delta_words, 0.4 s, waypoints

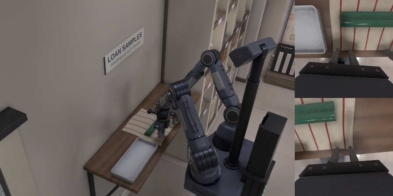R 208 1347 1560, 0 100 0, 49 0 87, 30. L 109 1321 1407, -1 100 0, 56 1 83, 30. Base. Camera 1373, 1 60 80, 100 -2 0

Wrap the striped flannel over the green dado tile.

R left 1 down 15 near 2 tipaway 0 L right 7 down 40 near 19 ccw 5 B500500500
